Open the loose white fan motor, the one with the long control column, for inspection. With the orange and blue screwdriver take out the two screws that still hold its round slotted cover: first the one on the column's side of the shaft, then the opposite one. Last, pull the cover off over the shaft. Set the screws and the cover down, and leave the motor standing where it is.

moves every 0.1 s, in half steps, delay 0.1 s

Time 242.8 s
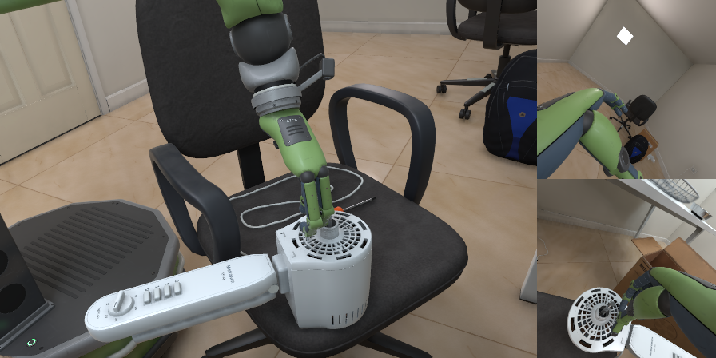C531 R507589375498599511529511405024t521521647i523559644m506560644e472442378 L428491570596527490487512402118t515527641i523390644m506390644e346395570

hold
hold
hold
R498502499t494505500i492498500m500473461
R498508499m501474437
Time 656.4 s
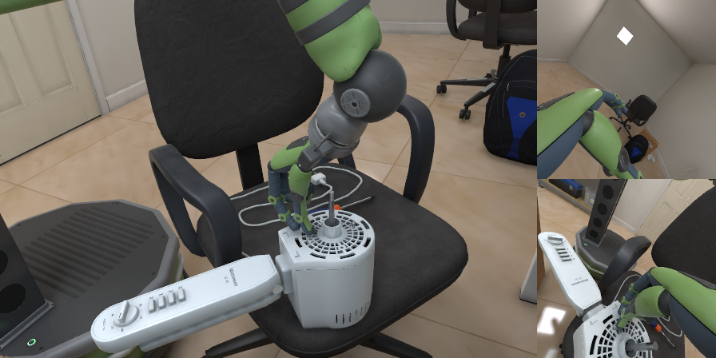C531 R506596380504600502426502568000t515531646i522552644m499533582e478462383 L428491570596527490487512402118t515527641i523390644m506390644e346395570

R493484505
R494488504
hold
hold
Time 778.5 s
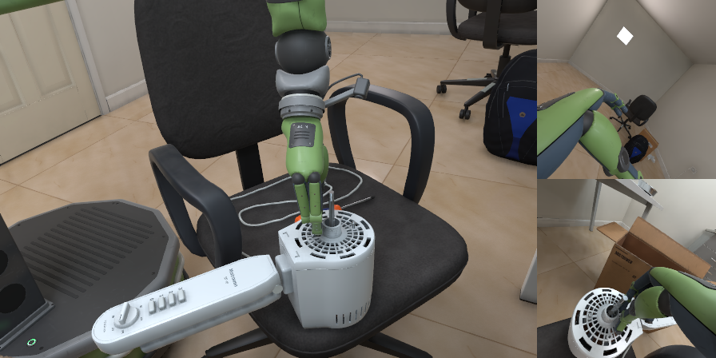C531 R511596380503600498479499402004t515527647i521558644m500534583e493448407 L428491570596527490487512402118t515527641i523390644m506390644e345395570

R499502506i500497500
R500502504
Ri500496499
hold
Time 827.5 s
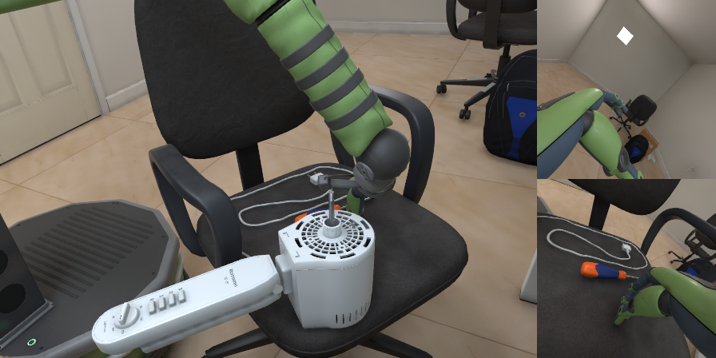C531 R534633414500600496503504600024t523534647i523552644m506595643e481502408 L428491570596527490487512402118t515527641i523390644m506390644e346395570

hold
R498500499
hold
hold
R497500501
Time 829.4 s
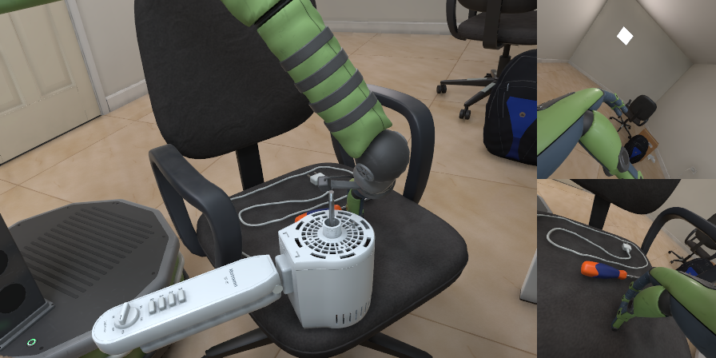C531 R534633414500600496503504600033t523527647i522556644m506595643e480503408 L428491570596527490487512402118t515527641i523390644m506390644e346395570

Ri501502500
hold
Ri500502500
Ri500501500
R498484499
R498462499
R499428497500498500500
R498398495502494501500
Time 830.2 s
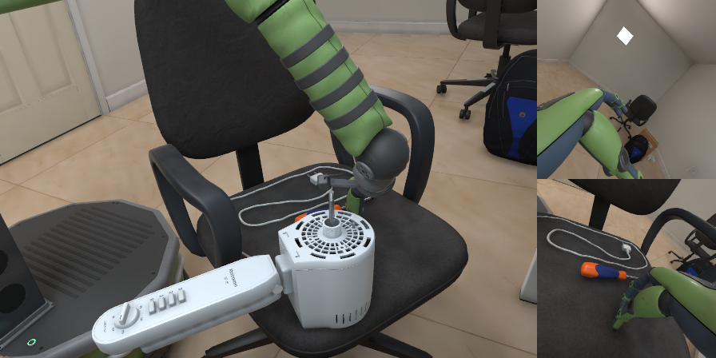C531 R534632414500600496503504600035t523527647i523559644m506595643e481501407 L428491570596527490487512402118t515527641i523390644m506390644e346395570

R497376492502492501500
R497362492502490501500e530350470
R494358484502488501500
R495358469502486501500
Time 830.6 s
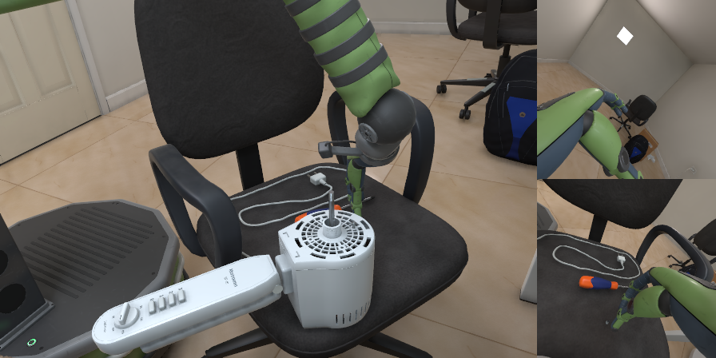C531 R534617413501600497500503600035t523527647i523559644m506595643e487479400 L428491570596527490487512402118t515527641i523390644m506390644e346395570

R492372443502482501500
R492390416504480502500
R490416393504476502500
R487438376504476502500
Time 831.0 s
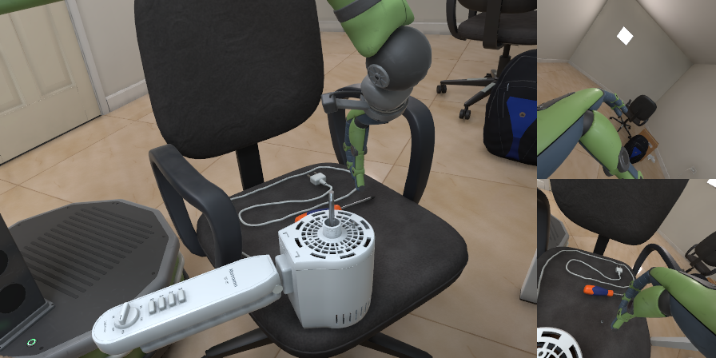C531 R533594406501600498490503599035t523527647i523559644m506595643e487460396 L428491570596527490487512402118t515527641i523390644m506390644e345395570

R485458375502476501500
R482480382502480501500
R479500403502482501500
R477518424502486501500
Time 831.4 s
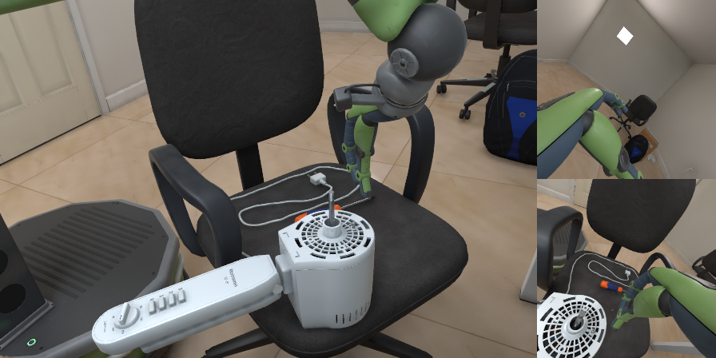C531 R532586387500600499477501597035t523527647i523559644m506595643e484461391 L428491570596527490487512402118t515527641i523390644m506390644e345395570

R480524450
hold
hold
hold
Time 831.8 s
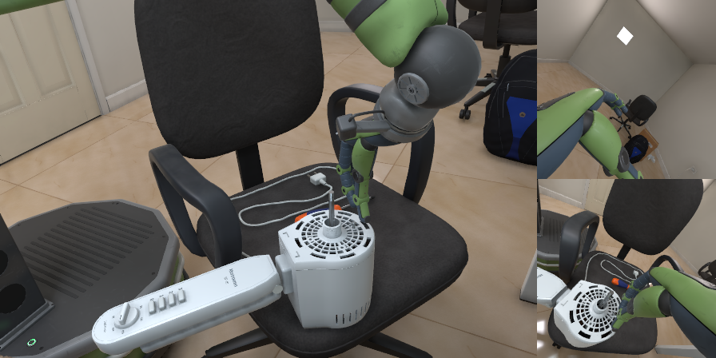C531 R529589377500600501471499596035t523527647i523559644m506595643e481470389 L428491570596527490487512402118t515527641i523390644m506390644e345395570

hold
hold
Rt502524498i500516500
hold
hold
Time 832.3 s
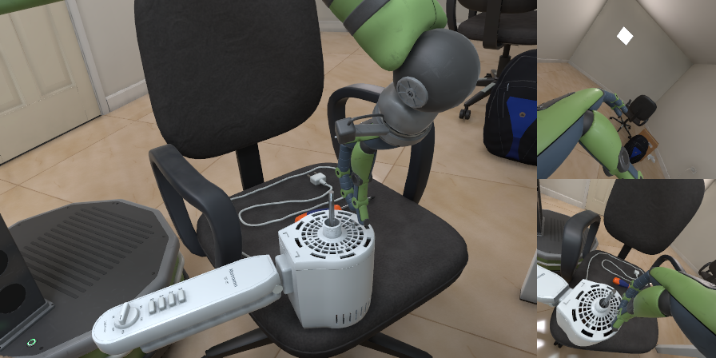C531 R528589376500600500471500596032t523531647i523562644m506595643e481470389 L428491570596527490487512402118t515527641i523390644m506390644e345395570

R498498499
hold
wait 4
R501510498
R503522495
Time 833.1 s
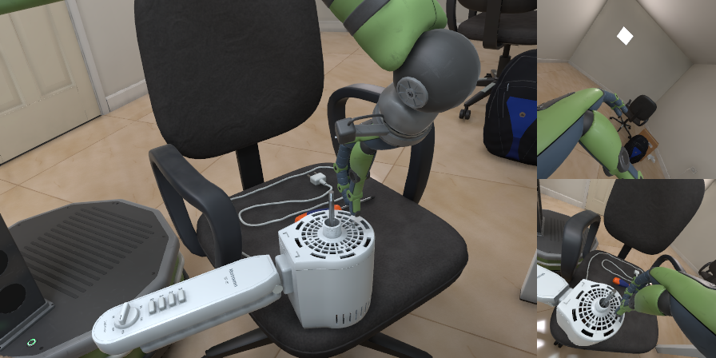C531 R528590376500600500471500596019t525550645i523575644m506595643e481470389 L428491570596527490487512402118t515527641i523390644m506390644e345395570

R503530495
R502526496
R499518497
R498510499
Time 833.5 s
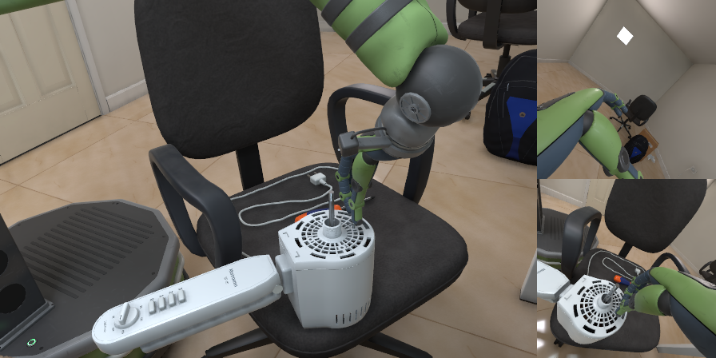C531 R529594376500600500471500596019t525550645i523575644m506595643e480476390 L428491570596527490487512402118t515527641i523390644m506390644e345395570

hold
hold
hold
R499502502
R498504504
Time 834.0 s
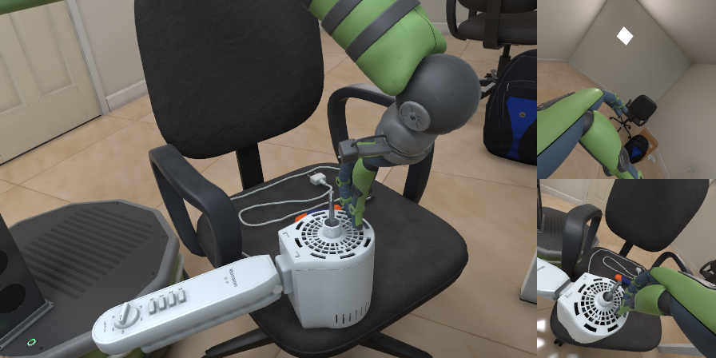C531 R529595375500600500471500596019t525550645i523575644m506595643e480479390 L428491570596527490487512402118t515527641i523390644m506390644e345395570

R498508504
R496508503
R497508501
R497506501
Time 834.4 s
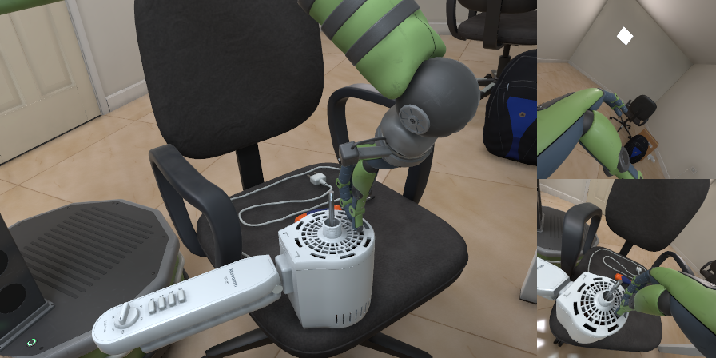C531 R529596376500600500471500596019t525550645i523575644m506595643e480480390 L428491570596527490487512402118t515527641i523390644m506390644e345395570

R498504499
hold
hold
hold
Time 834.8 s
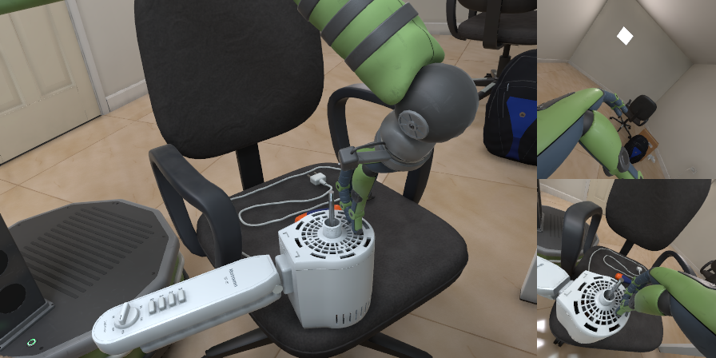C531 R529598376500600500471500596019t525550645i523575644m506595643e480482391 L428491570596527490487512402118t515527641i523390644m506390644e345395570

hold
R497500501
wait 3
Rt499500500
Rt499501500
Rt499502499
Rt500503499
R499498502
Rt501500500i500500501
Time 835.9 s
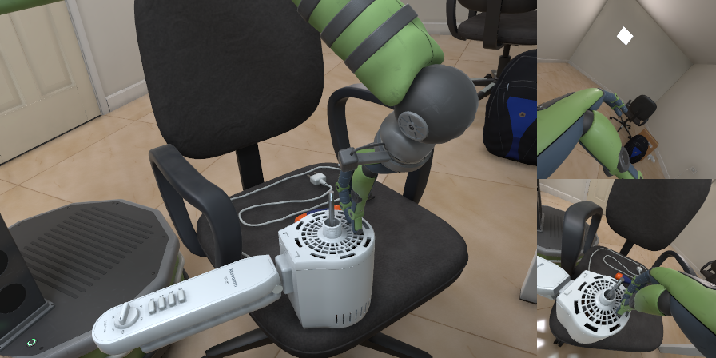C531 R529598376500600500471500596018t524552644i523575644m506595643e480482391 L428491570596527490487512402118t515527641i523390644m506390644e345395570

Rt501497501
Rt501495501i499500501
R497500501t500497501
Rt500500501i499501499
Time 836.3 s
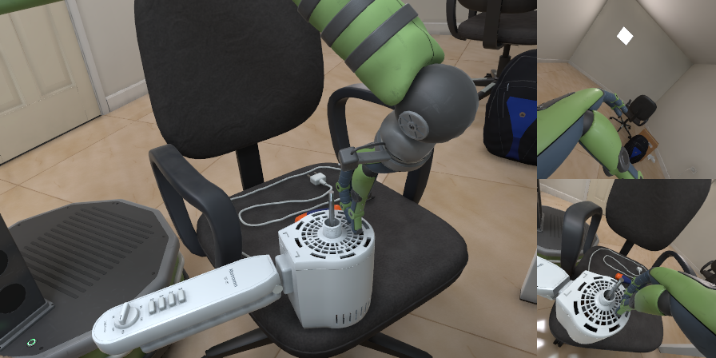C531 R529598376500600500471500596020t525549645i523574644m506595643e480482391 L428491570596527490487512402118t515527641i523390644m506390644e345395570

Rt500501500i500502499
R498498499t499502500i501503499
Rt499505499i501501500
Rt498505499i500499500
hold
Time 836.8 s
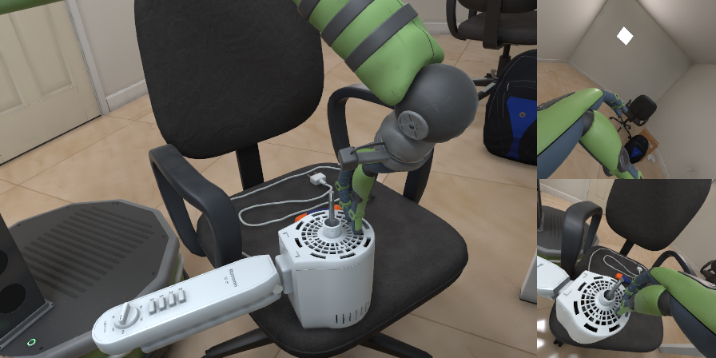C531 R529598376500600500471500596019t525552645i523576643m506595643e480482391 L428491570596527490487512402118t515527641i523390644m506390644e346395570

Rt500504499
Rt501504499
Rt502504499
Rt503504499
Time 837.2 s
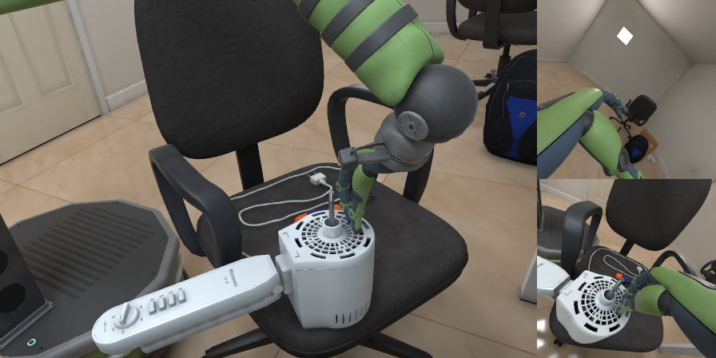C531 R529598376500600500471500596016t524554645i523575643m506595643e480482391 L428491570596527490487512402118t515527641i523390644m506390644e345395570

Rt504503499i501498500
Rt503504499i500496501
hold
Rt499505498i500496500
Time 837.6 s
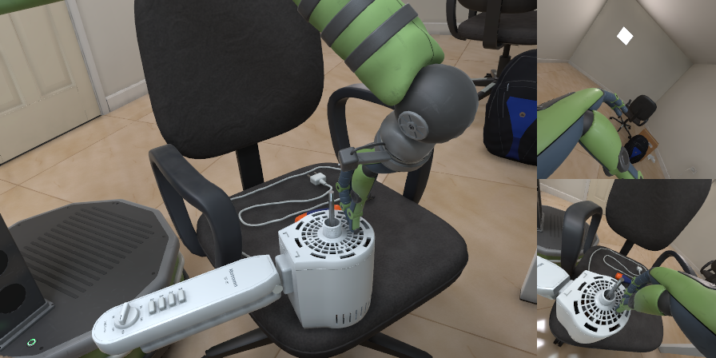C531 R529598376500600500471500596015t528554644i523573644m506595643e480482391 L428491570596527490487512402118t515527641i523390644m506390644e345395570

Rt497505498i500494499
Ri500493499
Rt497505499i500493499
Rt498506498
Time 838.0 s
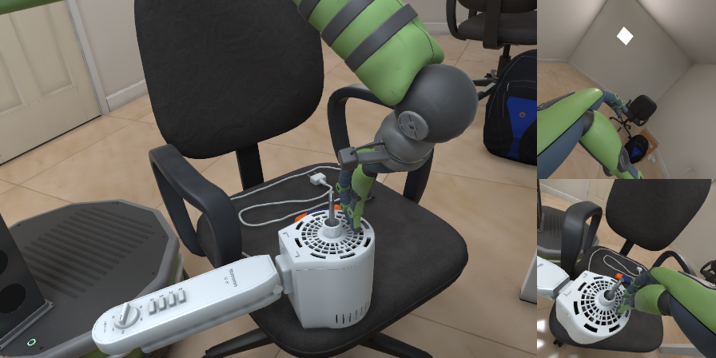C531 R529598376500600500471500596015t525554644i523572644m506595643e480482391 L428491570596527490487512402118t515527641i523390644m506390644e345395570

Rt499508498
Rt500509498
Rt502510498i498494499
hold
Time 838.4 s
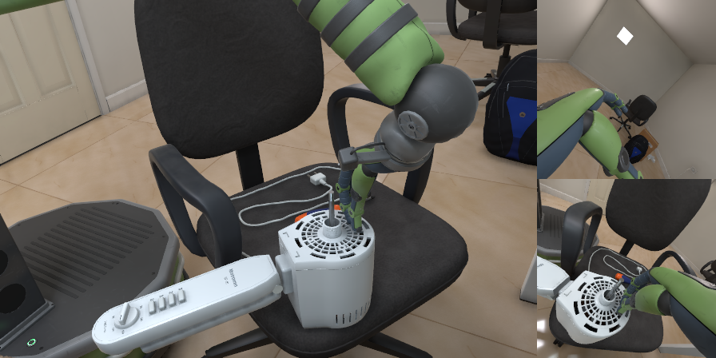C531 R529598376500600500471500596014t523554644i524572644m506595643e480482391 L428491570596527490487512402118t515527641i523390644m506390644e345395570

hold
R499498502t501503499i500498499
R499496502t501503499
R499494502t502503499
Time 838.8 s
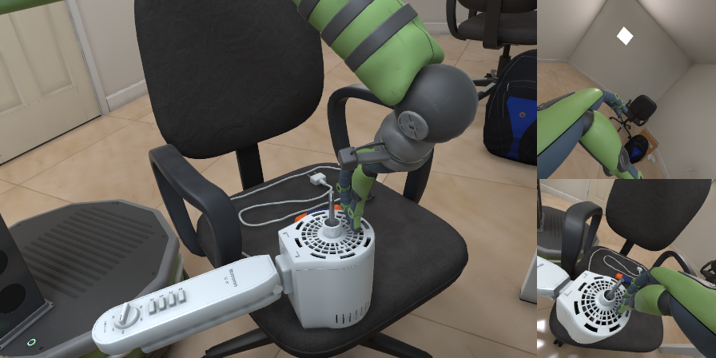C531 R529598376500600500471500596014t525554644i523572644m506595643e480482391 L428491570596527490487512402118t515527641i523390644m506390644e345395570

R497490501i500498500
R498486499t500504499
R498484499t498504499i500499500
R498484499t497503500
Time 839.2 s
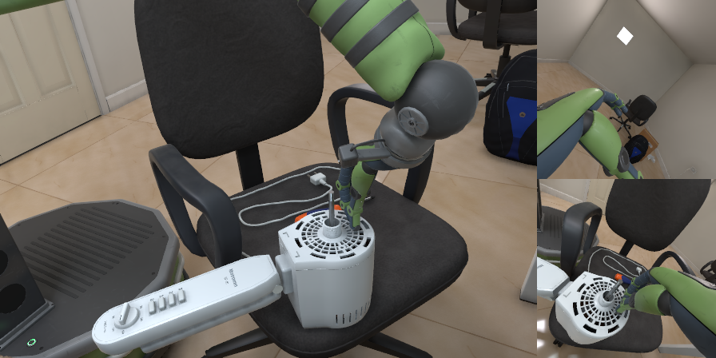C531 R529597376500600500471500596015t526554644i523573644m506595643e480480390 L428491570596527490487512402118t515527641i523390644m506390644e345395570

hold
R498492499
hold
hold
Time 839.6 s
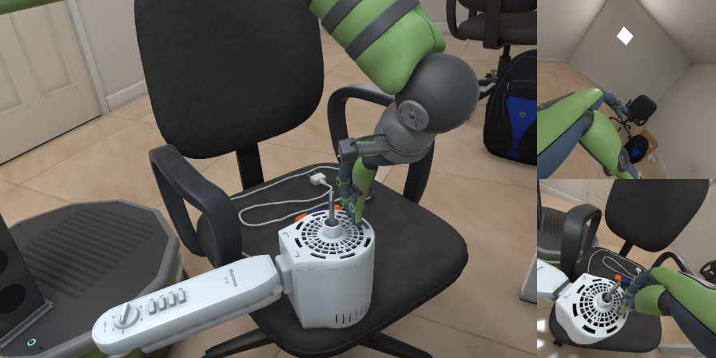C531 R529595376500600500471500596014t523555645i523573644m506595643e480478390 L428491570596527490487512402118t515527641i523390644m506390644e345395570

hold
R511486523498502499500t503502499
R525478550498506499500t503503499
R528480589498514499500
R518494618498522499500i500498500
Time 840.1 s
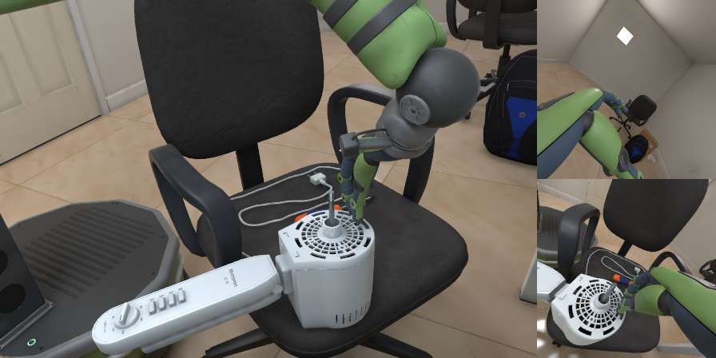C531 R531594379500600500472501596015t525554644i523573644m506595643e482475391 L428491570596527490487512402118t515527641i523390644m506390644e345395570

R507520632498526499500t499503500
R499546633498528499500
R499570626498526499500
R497588615498524499500
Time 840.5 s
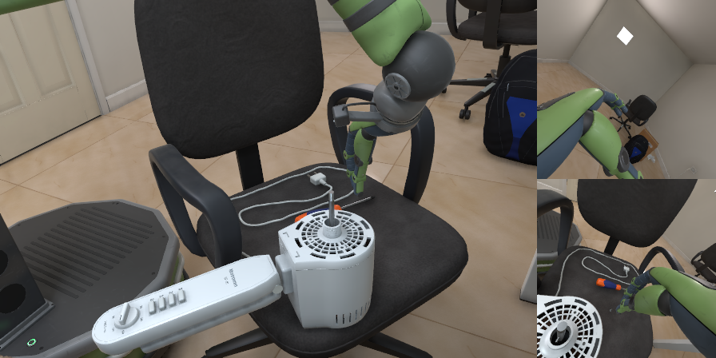C531 R533596398500600498485502599014t525555645i523574645m506595643e486466394 L428491570596527490487512402118t515527641i523390644m506390644e345395570

R498606595498520499500e510578543
R496618572498516499500
R499620544
R498614523
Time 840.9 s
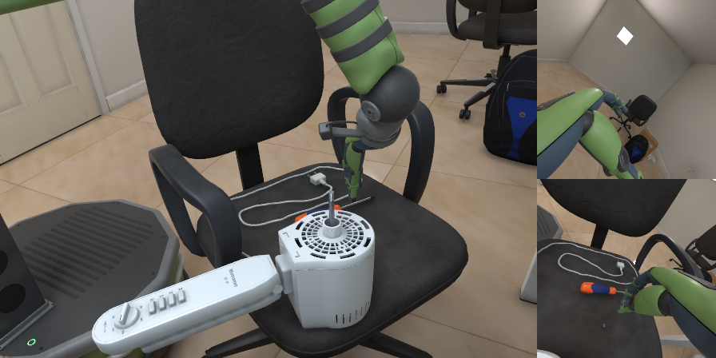C531 R533612414500600497497503600014t525555645i523574645m506595643e488476401 L428491570596527490487512402118t515527641i523390644m506390644e345395570

R499596511
R498578504
R499550502
hold
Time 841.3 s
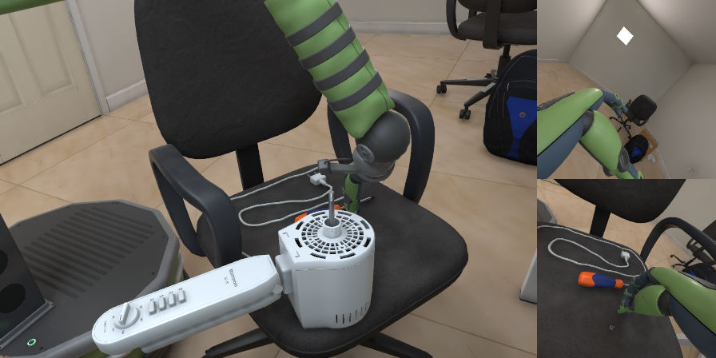C531 R533628417500600497499503600014t525555645i523574645m506595643e484495407 L428491570596527490487512402118t515527641i523390644m506390644e345395570

hold
hold
R498498499
hold
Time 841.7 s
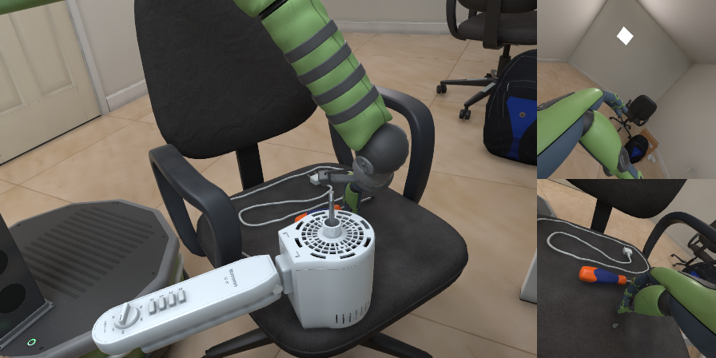C531 R533632417500600497499503600014t525555645i523574645m506595643e483500409 L428491570596527490487512402118t515527641i523390644m506390644e345395570

Rt500493501i499503500
hold
Rt500493501i499504500
Rt499493501i500502500
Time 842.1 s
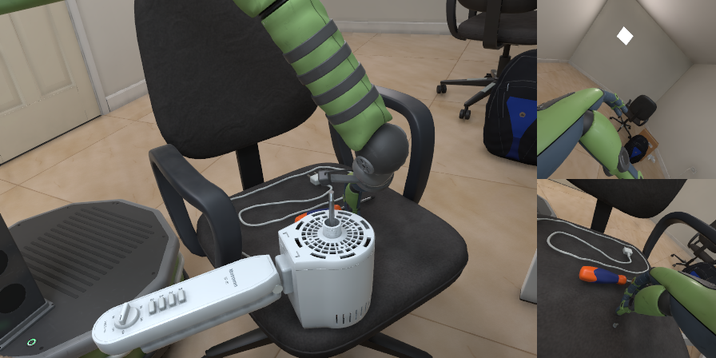C531 R533632417500600497499503600020t525550646i523576645m506595643e482500409 L428491570596527490487512402118t515527641i523390644m506390644e345395570

Rt499494501
Rt499497500i500502499
hold
Ri500502499
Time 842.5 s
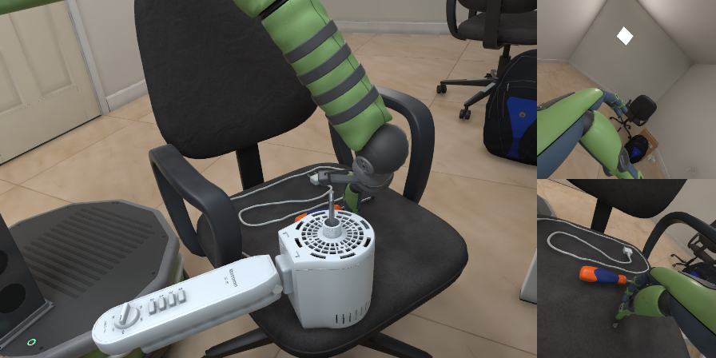C531 R533632417500600497499503600028t524543647i522579644m506595643e482500409 L428491570596527490487512402118t515527641i523390644m506390644e345395570

Ri501502500
Rt500499500
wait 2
R498472499t500497500
R499444497
R501408489500498500500
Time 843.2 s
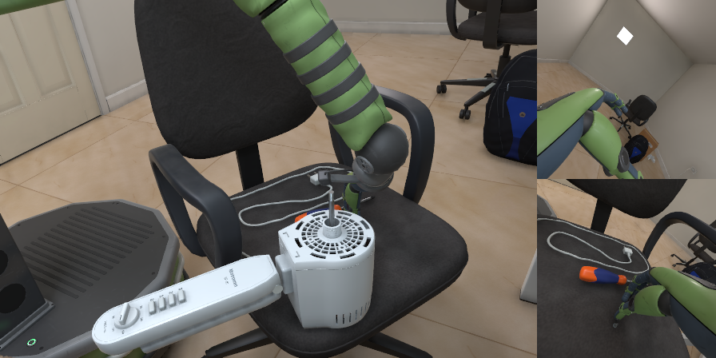C531 R533632417500600497499503600030t524543646i523581644m506595643e483500408 L428491570596527490487512402118t515527641i523390644m506390644e345395570

R502386483502496501500
R502372472502494501500
R503364466502492501500
R500366453502492501500
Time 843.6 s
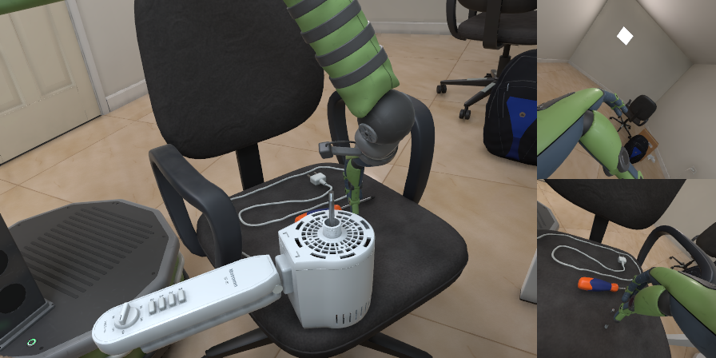C531 R534616415501600497497503600032t524541646i523581644m506595643e487481402 L428491570596527490487512402118t515527641i523390644m506390644e345395570

R499374439502492501500
R492394416504492502500e489424468
R488416396504490502500
R481444379504490502500
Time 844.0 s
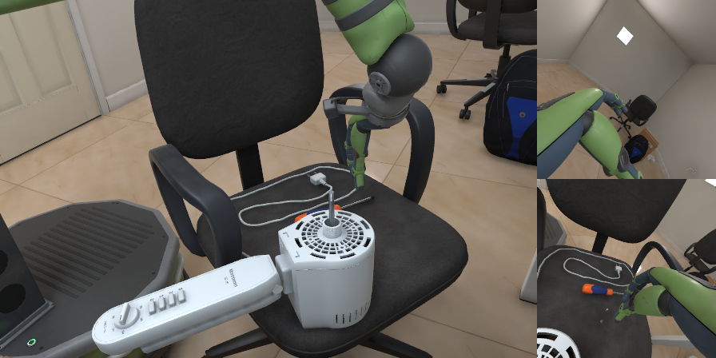C531 R534596406501600498493502600032t524541646i523581644m506595643e487463396 L428491570596527490487512402118t515527641i523390644m506390644e345395570

R478466371503492499500
R477482373502494501500
R478490385500494500500
R480494404500494500500
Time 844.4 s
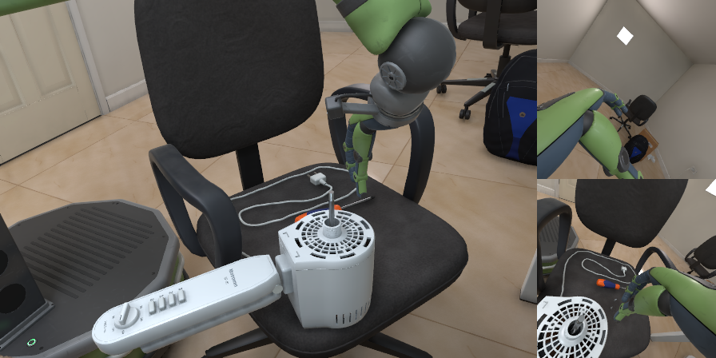C531 R531589387500600499488501599032t524541646i523581644m506595643e483462390 L428491570596527490487512402118t515527641i523390644m506390644e345395570

R483494421
R488496447
R493496472500498500500
hold
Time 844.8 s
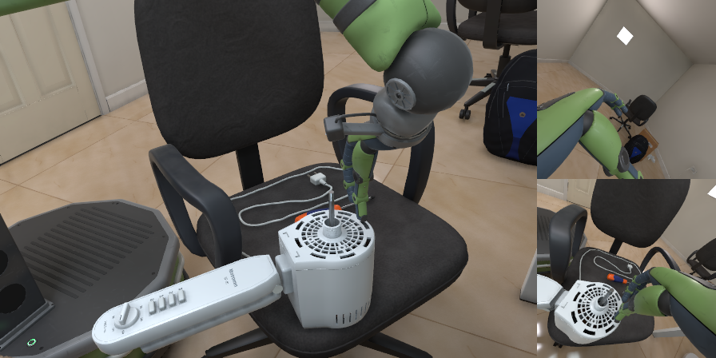C531 R529588373500600500485500599032t524541646i523581644m506595643e479468386 L428491570596527490487512402118t515527641i523390644m506390644e345395570

hold
hold
hold
Rt494498500i500520500m500506500
R498498499
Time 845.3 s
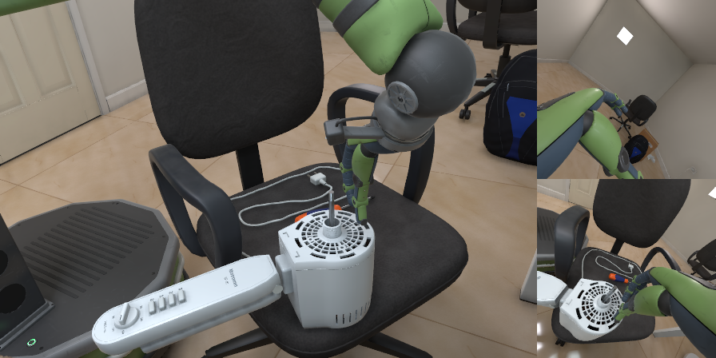C531 R529588372500600500485500599032t524541646i523581644m506595643e479469386 L428491570596527490487512402118t515527641i523390644m506390644e345395570

hold
Rt498499500m500502500
hold
hold
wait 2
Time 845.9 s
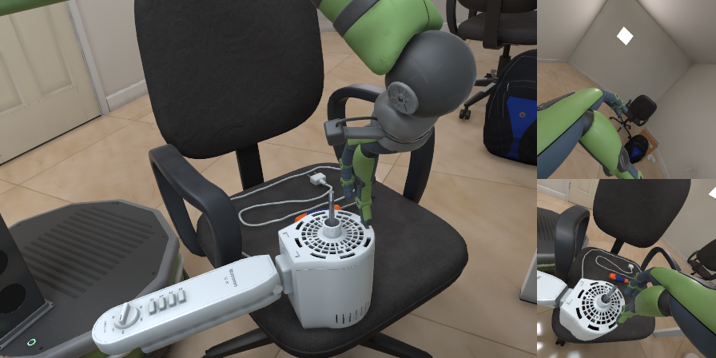C531 R529588372500600500485500599047t517539646i523601644m506601643e479469386 L428491570596527490487512402118t515527641i523390644m506390644e345395570

hold
R479506498
R460518496
R445528493
R443532494
R453532495
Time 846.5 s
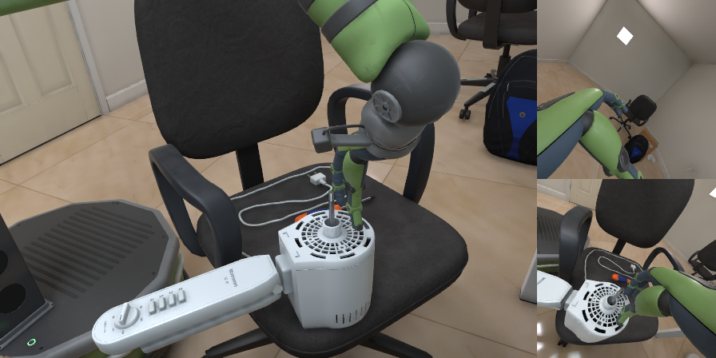C531 R524591371500600500484500599047t517539646i523601644m506601643e478468384 L428491570596527490487512402118t515527641i523390644m506390644e345395570

R468530498
R483522498
hold
hold
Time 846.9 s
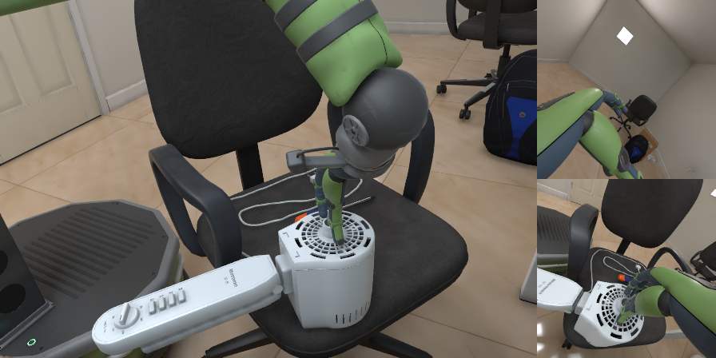C531 R519596371500600500485500599047t517539646i523601644m506601643e476470382 L427491570596527490487512402118t515527641i523390644m506390644e345395570

hold
hold
Rt502512498i500493500m500491500
Rt502517498i500490501m500490500
Rt502517497i500490500m500491500
